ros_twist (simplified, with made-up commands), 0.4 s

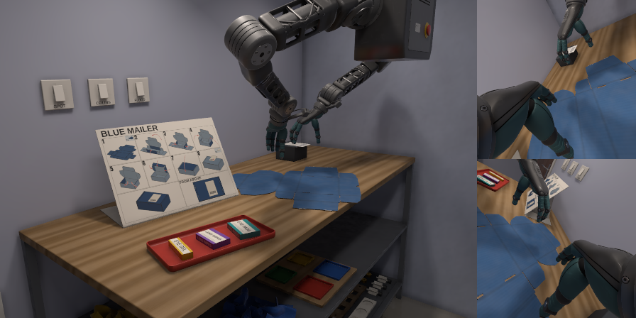R 353 -99 916, 3 3 -100, 67 74 4, 92, tips 15 -7 124, 21 100 126, 4 101 125, -12 101 122. L 333 144 914, 5 -3 -100, -72 70 -5, 92, tips 15 7 124, 21 -100 126, 4 -101 125, -12 -101 122. Base. Camera -396 1251 1194, 62 -75 -23, -77 -64 -2

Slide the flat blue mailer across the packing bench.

right_twist: {linear: {x: 0.120, y: 0.121, z: -0.070}, angular: {x: 0.18, y: -0.13, z: 0.30}}
right_gripper: {position: 0.055}
right_thumb: {thumb_x: 0.000, thumb_y: 0.031, thumb_z: 0.001}
right_index: {index_x: 0.000, index_y: -0.034, index_z: 0.001}
right_middle: {middle_x: 0.000, middle_y: -0.034, middle_z: 0.000}
right_ring: {ring_x: 0.000, ring_y: -0.035, ring_z: 0.000}
left_twist: {linear: {x: -0.028, y: 0.165, z: -0.098}, angular: {x: -0.21, y: -0.21, z: 0.05}}
left_gripper: {position: 0.055}
left_thumb: {thumb_x: 0.000, thumb_y: -0.035, thumb_z: 0.001}
left_index: {index_x: 0.000, index_y: 0.034, index_z: 0.001}
left_middle: {middle_x: 0.000, middle_y: 0.034, middle_z: 0.000}
left_ring: {ring_x: 0.000, ring_y: 0.035, ring_z: 0.000}
cmd_vel: {linear: {x: 0.000, y: 0.000}, angular: {z: 0.000}}
